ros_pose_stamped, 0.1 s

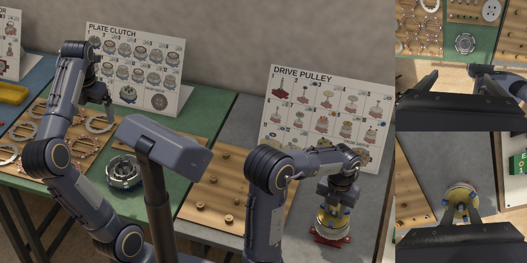R 388 -328 120, 0 1 -100, -19 -98 -1, 32. L 323 391 357, 0 0 -100, 0 -100 0, 110. Base. Camera -654 -397 1432, 65 30 -70, 37 -93 -6
right_pose: {position: {x: 0.3877, y: -0.3279, z: 0.1200}, orientation: {x: -0.996, y: 0.093, z: 0.001, w: 0.003}}
right_gripper: {position: 0.0324}
left_pose: {position: {x: 0.3228, y: 0.3910, z: 0.3566}, orientation: {x: 1.000, y: 0.000, z: -0.001, w: 0.000}}
left_gripper: {position: 0.1100}
base: {forward: 0.0000, left: 0.0000, turn_left: 0.000}

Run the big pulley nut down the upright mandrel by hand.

right_pose: {position: {x: 0.3876, y: -0.3282, z: 0.1254}, orientation: {x: -0.996, y: 0.093, z: 0.001, w: 0.002}}
right_gripper: {position: 0.0384}
left_pose: {position: {x: 0.3226, y: 0.3909, z: 0.3567}, orientation: {x: 1.000, y: 0.000, z: -0.001, w: 0.000}}
base: {forward: 0.0000, left: 0.0001, turn_left: 0.000}
